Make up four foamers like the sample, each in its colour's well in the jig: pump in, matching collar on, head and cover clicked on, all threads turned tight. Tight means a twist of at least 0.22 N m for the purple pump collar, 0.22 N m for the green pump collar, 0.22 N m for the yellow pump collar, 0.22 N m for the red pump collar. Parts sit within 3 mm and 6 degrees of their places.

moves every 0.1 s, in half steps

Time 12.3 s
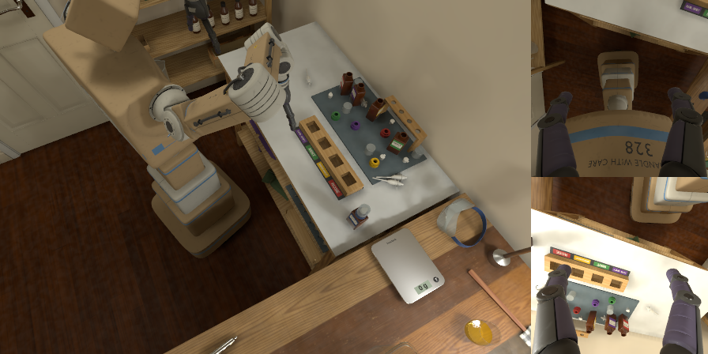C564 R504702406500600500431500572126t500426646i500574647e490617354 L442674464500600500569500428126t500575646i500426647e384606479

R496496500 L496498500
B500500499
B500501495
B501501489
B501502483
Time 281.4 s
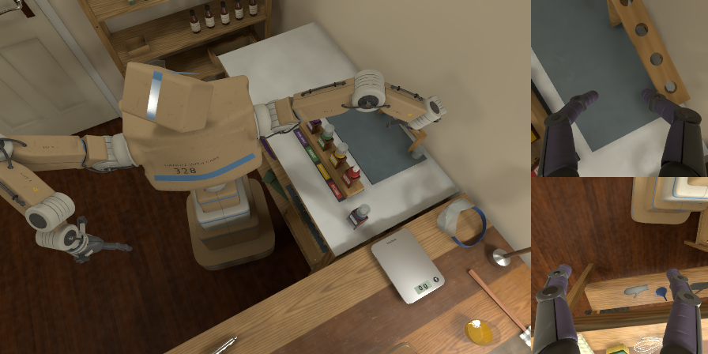C564 R367738296500600500597500525126t500426646i500574647e331648336 L627745423501593537600499500058t500538646i500463647e567664398

hold
L496498500
hold
hold
hold
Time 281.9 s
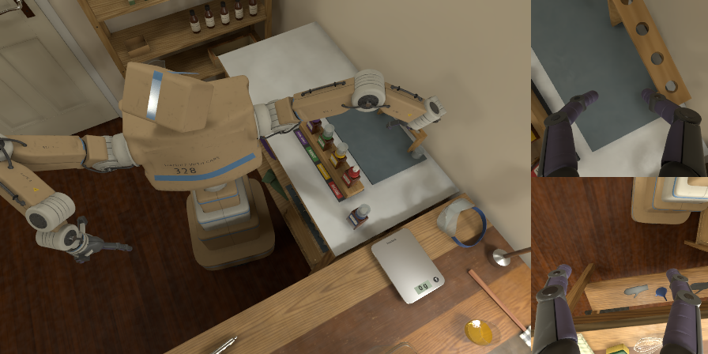C564 R367738296500600500597500526126t500426646i500574647e331648336 L627745423501593537600499500058t500538646i500463647e567664398

B501500500
B507502502
B517504504
B527506506
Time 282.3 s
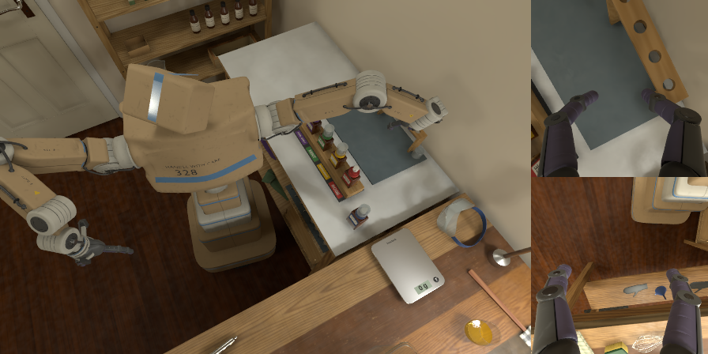C564 R369737292500600500596500526126t500426646i500574647e333648333 L628745421501593536600498500058t500538646i500463647e569664396

B535508508
B541510510
B545511511
B544510511
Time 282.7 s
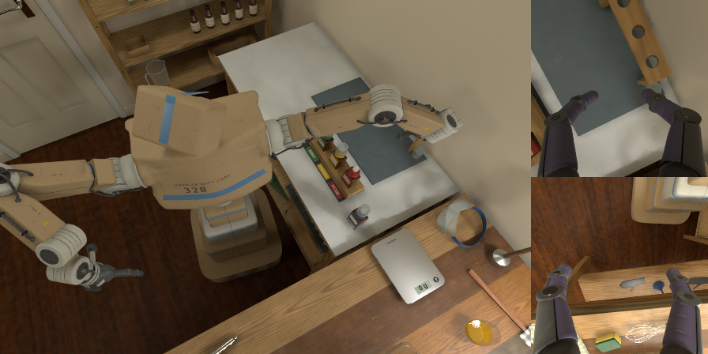C564 R381738274500600500596500529126t500426646i500574647e343648315 L636745410500593537600499503058t500538646i500463647e576664385

B542510510
B538509509
B532508507
B523505505
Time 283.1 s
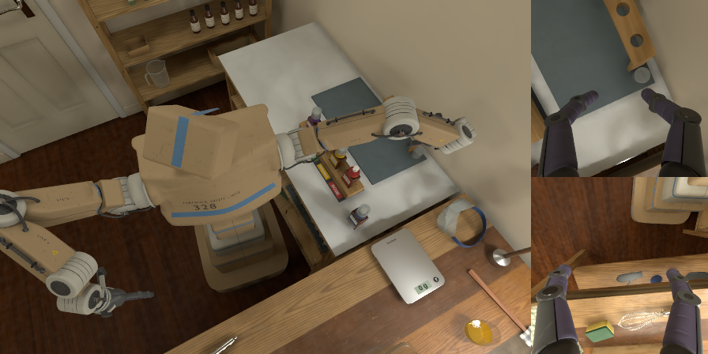C564 R391738259500600500595500531126t500426646i500574647e352648299 L643745401499593537600499506058t500538646i500463647e584664375

B513503503
hold
hold
hold
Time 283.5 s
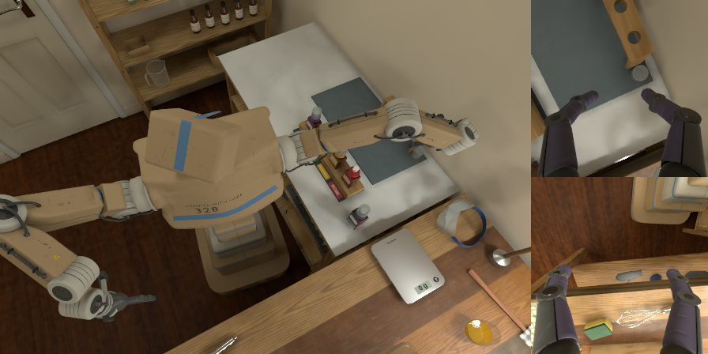C564 R392737258500600500595500532126t500426646i500574647e354648296 L644745401499593537600499506058t500538646i500463647e586664373

hold
hold
L516506504
R496498503 L534518509
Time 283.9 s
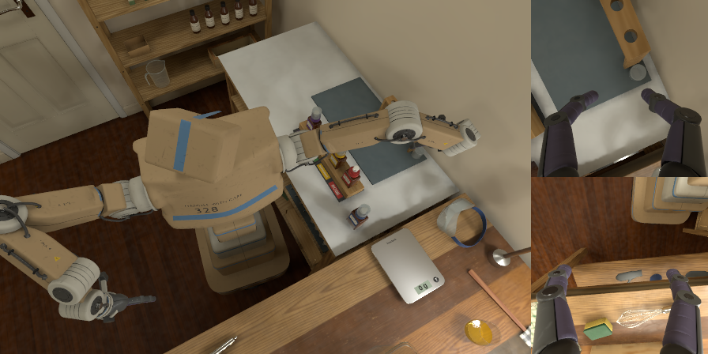C564 R392738258500600500595500532126t500426646i500574647e354648295 L646746401499593537600499506058t500538646i500463647e587666372

L546538515
L549552519502500501500
L538568527
L525578534500500500500
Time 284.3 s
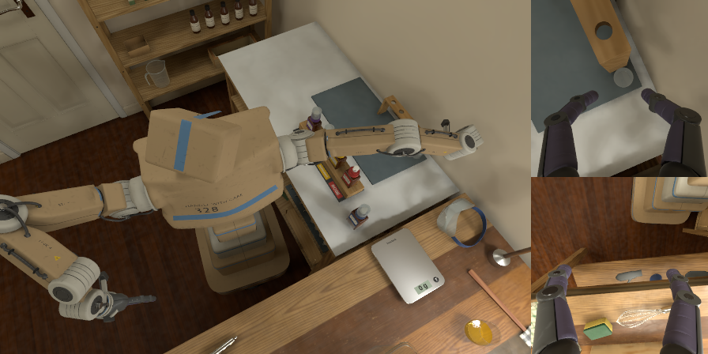C564 R393737258500600500595500532126t500426646i500574647e354648295 L655759405497593538600500506058t500538646i500463647e594683371

L511566531
L501548523
L498526512
hold
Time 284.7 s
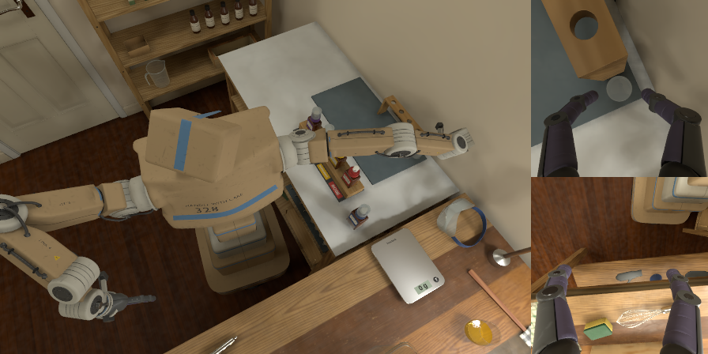C564 R392737258500600500595500532126t500426646i500574647e354648295 L656768409498593537600500506058t500538646i500463647e596693374

L497496501500500500500
hold
hold
L495506504t500495500i500505500
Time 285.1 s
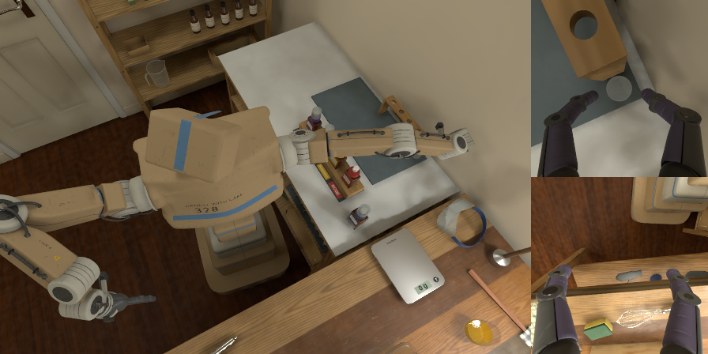C564 R392738258500600500595500532126t500426646i500574647e354648295 L656768409497593538600500506058t500538646i500463647e596693374

L493516510
L493520512t500495500i500505500
L495516509499500497500t500495500i500505500
L496508507t500495500i500505500
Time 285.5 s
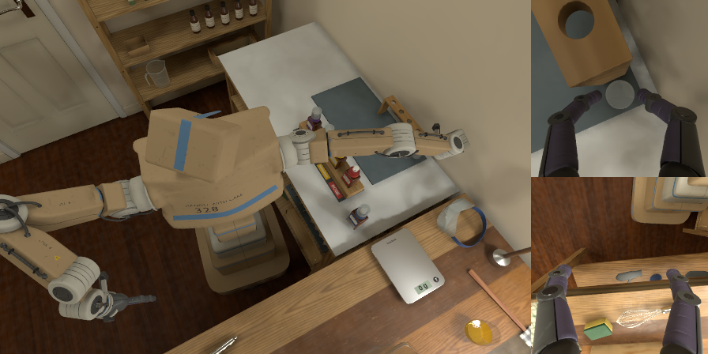C564 R392737258500600500595500532126t500426646i500574647e354648295 L656772411498593537600500506045t500531646i500469647e596695376

L496500503t500495500i500505500
Lt500495500i500505500
Lt500495500i500505500
Lt500495500i500505500
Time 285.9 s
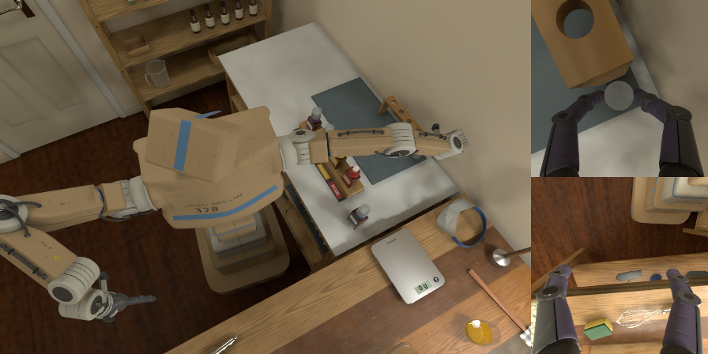C564 R392738258500600500595500532126t500426646i500574647e354648295 L656772411498593537600499506036t500526646i500474647e596694376

L496492500t500498499i500504499
L494472490t500493498i500512497
L489446478500498500500t500488496i500519494
L466422466497488501500t500487496i500520493
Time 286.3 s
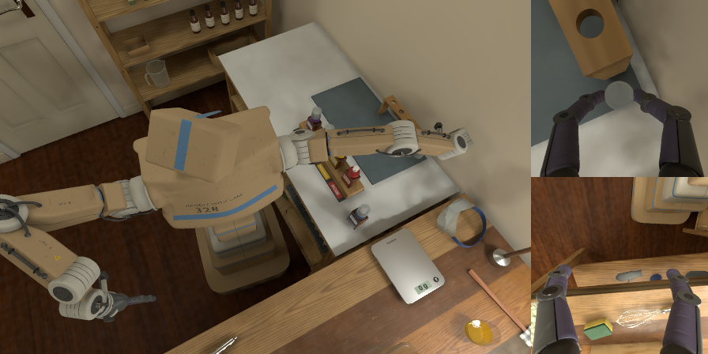C564 R392737258500600500595500532126t500426646i500574647e354648295 L655766408498593537600499508033t500525646i500475647e595690374

L440410459496476500500t500486496i500520493
L418410459495460497500
L405416461493448496500
L399428465494442499500
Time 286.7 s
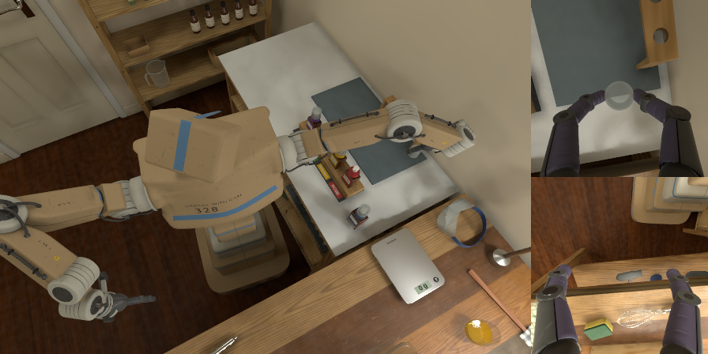C564 R392738258500600500595500532126t500426646i500574647e354648295 L638748399491595531593497536033t500525646i500476646e588668375

L397434464495440502500
L393440462495440504500
L392446461497442505500
L388454459499442506500
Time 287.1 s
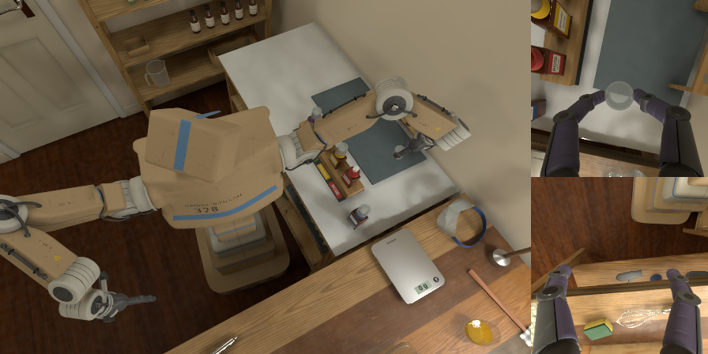C564 R392738258500600500595500532126t500426646i500574647e354648295 L616737391479595522571499571033t500525646i500476646e578654383

L388462459501442507500e453460543
L386470458503442508500e450466544
L385476457503442508500e450472548
L385482457503448508500
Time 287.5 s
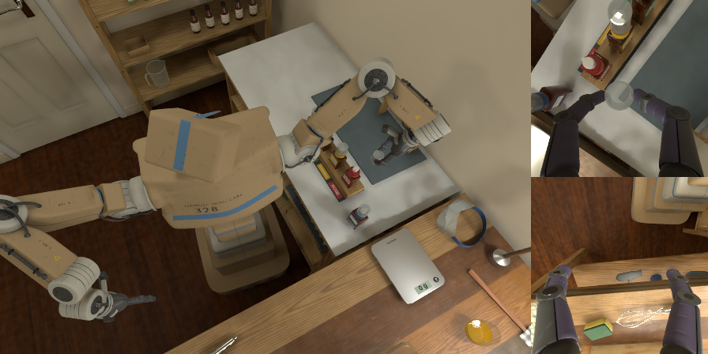C564 R392738258500600500595500532126t500426646i500574647e354648295 L593732383469594512537500593032t500525646i500476646e567647394

L392490461503460508500
L418504471501476507500
L451514481
L476512490
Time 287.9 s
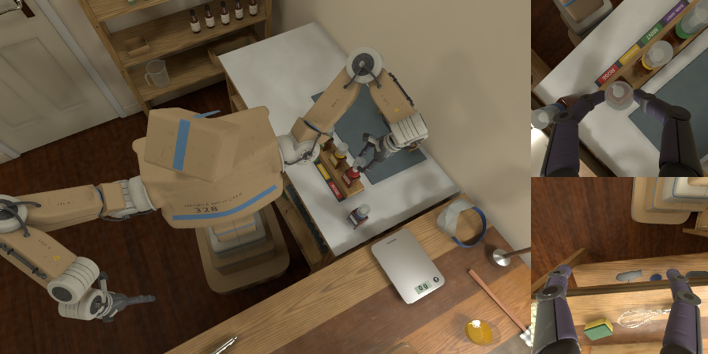C564 R392738258500600500595500532126t500426646i500574647e354648295 L578733377465593508523500597032t500525646i500476646e563649406

hold
hold
hold
L499504502502500501500
L499510502503500499500
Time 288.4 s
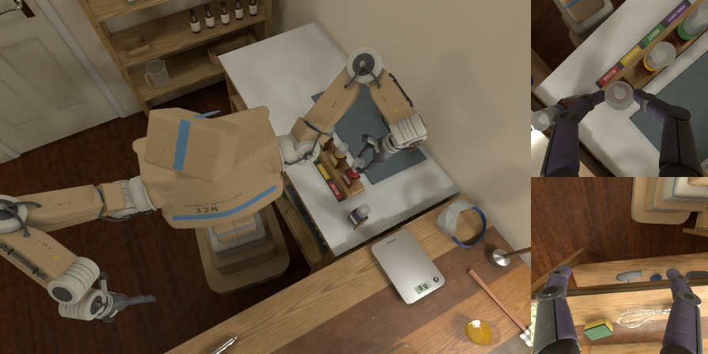C564 R392738258500600500595500532126t500426646i500574647e354648295 L578734377464593509523500597032t500525646i500476646e563649406

L499520502
L499526502
L499526502
L496522503
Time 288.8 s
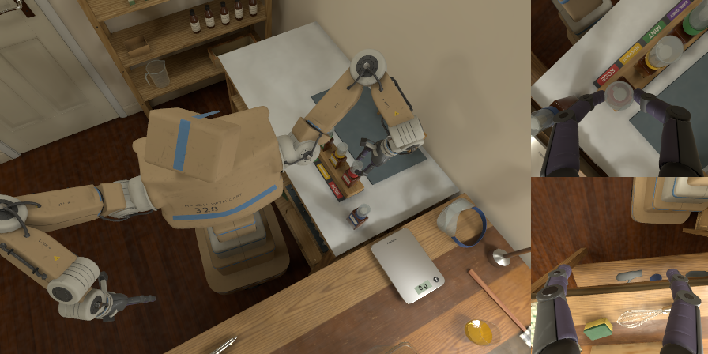C564 R392738258500600500595500532126t500426646i500574647e354648295 L578739377464593509523499597032t500525646i500476646e566652407

L496516503
L499510502
L499504502
hold
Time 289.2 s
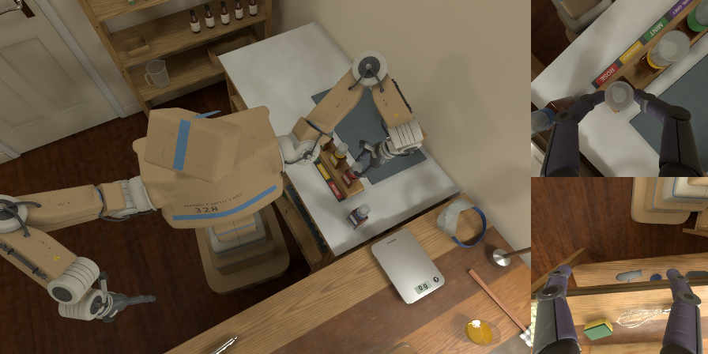C564 R392738258500600500595500532126t500426646i500574647e354648295 L578742377464593509523499597032t500525646i500476646e567654408

hold
Lt500493498i500510497
L499496502t500499500i500501500
L497490501t500502500i500498500
L497482501t500504500i500496500
L496474498t500507500i500494500
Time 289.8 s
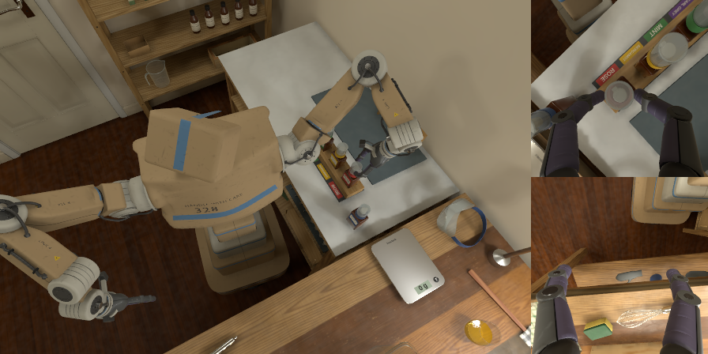C564 R392738258500600500595500532126t500426646i500574647e354648295 L578740377464593509523499597038t500527646i500473647e566653407

L497470494
L492476476t500503500
L488488462
L489500465
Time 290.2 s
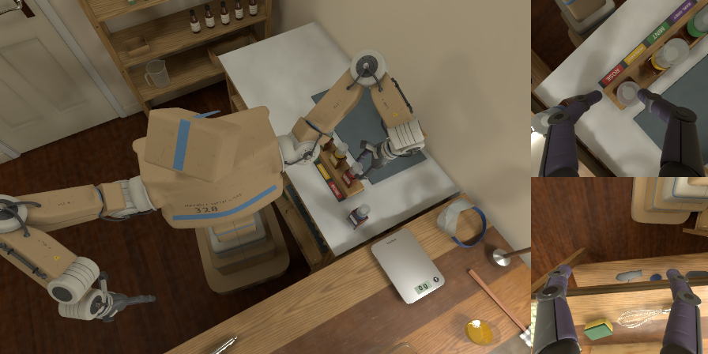C564 R392738258500600500595500532126t500426646i500574647e354648295 L577736372465593510524499597047t500533646i500468647e566651405

L493506478
L496510491
L498512499
L498516504
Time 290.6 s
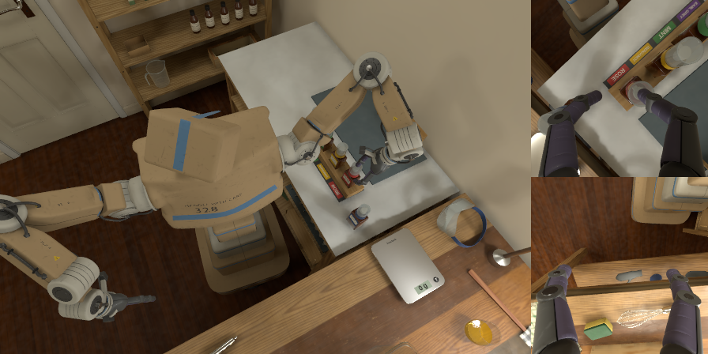C564 R392738258500600500595500532126t500426646i500574647e354647295 L576737369465593510523498597048t500533646i500468647e568652404

L500520504
L500522504
L502524505
Lt500500502
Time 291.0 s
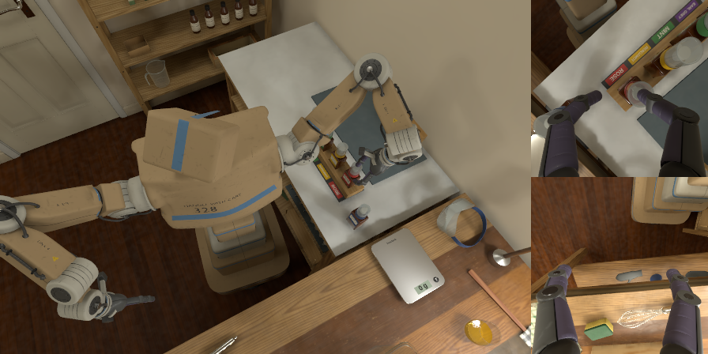C564 R392738258500600500595500532126t500426646i500574647e354648295 L576738369465593512523496597047t500532644i500468647e569653403

Lt500501503
hold
hold
L499510502t500516503i500487500
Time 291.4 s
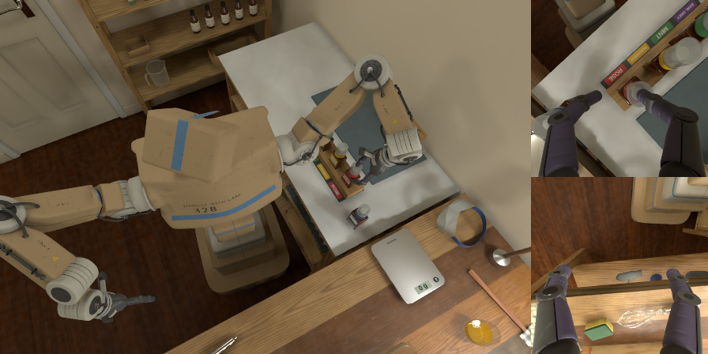C564 R392738258500600500595500532126t500426646i500574647e355647295 L576738369465593513523495597046t500531645i500468647e569653402

L498496499t500523502i500484500
L497474501t500525501
L498454504t500519500
L509446500t500501499
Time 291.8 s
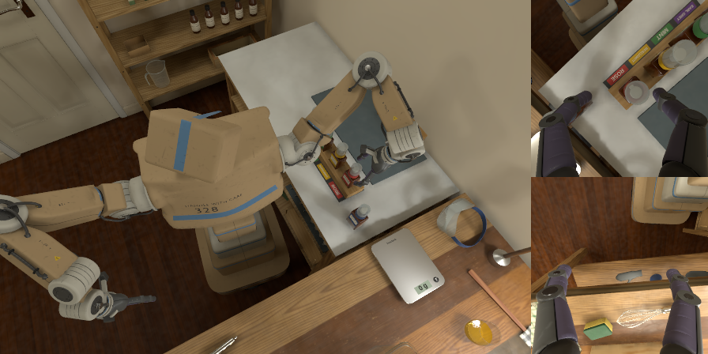C564 R393737258500600500595500532126t500426646i500574647e354648295 L576733369465593510523498597086t500556647i500453647e566650403

L524452492t500493499
L558462481t500492499
L586468473t500495500
L586476473t500498500
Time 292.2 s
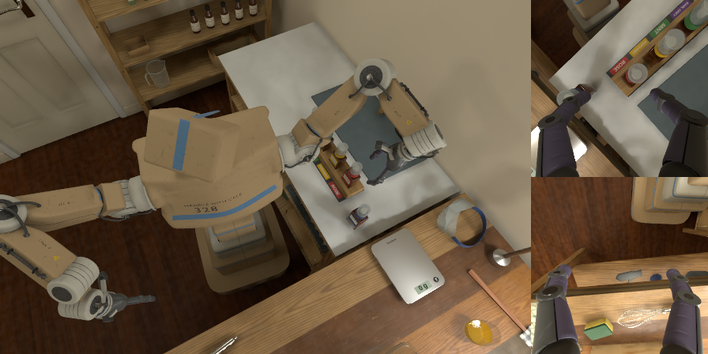C564 R392738258500600500595500532126t500426646i500574647e354648295 L587725365464593509523499597080t500549646i500453647e567645389

L567484481
L534490491
L509494500
hold
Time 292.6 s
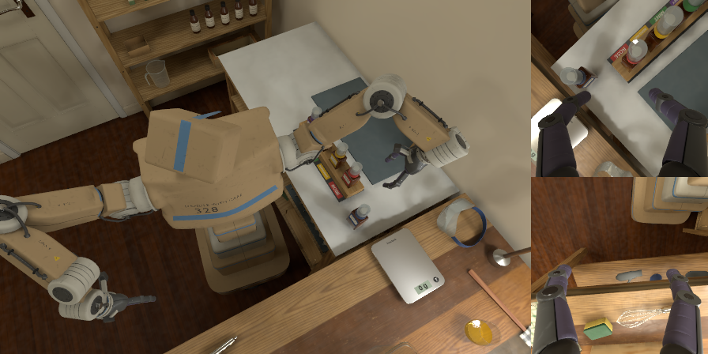C564 R392737258500600500595500532126t500426646i500574647e354648296 L597723362464593509523499597079t500548646i500453647e569645377

hold
hold
hold
hold
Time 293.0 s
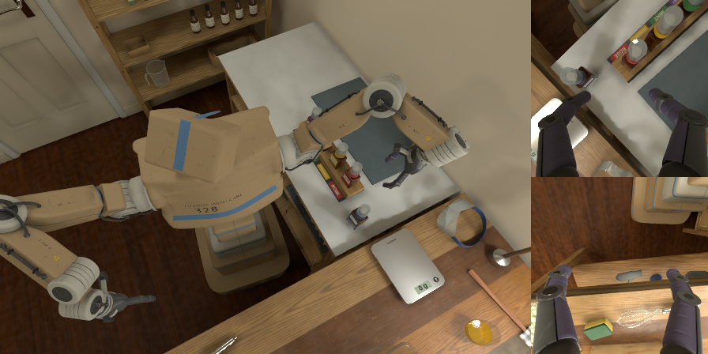C564 R392738258500600500595500532126t500426646i500574647e354648295 L597723362464593509523499597079t500548646i500453647e569645377

hold
hold
hold
hold
